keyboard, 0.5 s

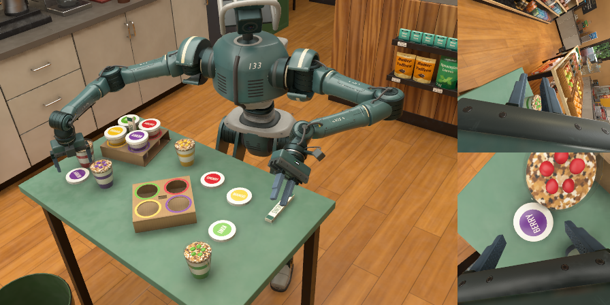R -630 980 1344, -8 98 16, 90 0 43, 104. L 85 809 910, -38 41 -83, -73 -69 -1, 24. Base. Camera 1048, -4 58 81, 100 6 0

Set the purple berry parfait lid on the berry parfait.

R> a5 f49 w8
